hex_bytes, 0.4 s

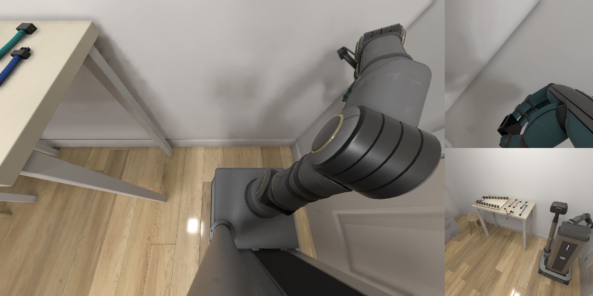R 437 389 361, 0 100 0, 99 0 17, 21, tips 13 21 104, 17 54 105, 3 54 105. Base. Head 0 66. Camera 1015, 0 91 41, 100 0 0

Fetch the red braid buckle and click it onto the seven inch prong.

800800800800800800EDD80080080080680D80A7FC7F37F3800800800800800
